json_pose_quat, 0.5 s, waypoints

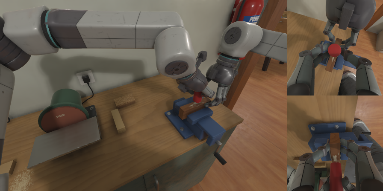R 625 -39 131, -18 19 -97, -72 -70 0, 19, tips 0 -18 145, 12 18 146, -12 18 146. L 587 -2 197, 56 -32 -76, -49 -87 1, 22, tips 0 19 144, 12 -19 146, -12 -20 146. Camera 198 34 479, 71 32 -63, 36 -93 -8
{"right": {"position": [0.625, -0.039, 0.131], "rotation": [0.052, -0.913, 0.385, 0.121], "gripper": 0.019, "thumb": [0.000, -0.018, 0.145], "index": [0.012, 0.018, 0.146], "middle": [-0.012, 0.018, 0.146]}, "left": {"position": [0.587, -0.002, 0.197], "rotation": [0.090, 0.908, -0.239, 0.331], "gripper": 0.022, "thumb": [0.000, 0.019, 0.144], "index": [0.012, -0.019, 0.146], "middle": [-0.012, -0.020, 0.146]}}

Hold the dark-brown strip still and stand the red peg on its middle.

{"right": {"rotation": [0.052, -0.914, 0.385, 0.121], "gripper": 0.005, "thumb": [0.000, 0.002, 0.136], "index": [0.012, 0.001, 0.140], "middle": [-0.012, 0.001, 0.140]}, "left": {"position": [0.588, -0.002, 0.194], "rotation": [0.085, 0.909, -0.245, 0.325], "gripper": 0.007, "thumb": [0.000, 0.001, 0.136], "index": [0.012, -0.004, 0.140], "middle": [-0.012, -0.004, 0.140]}}
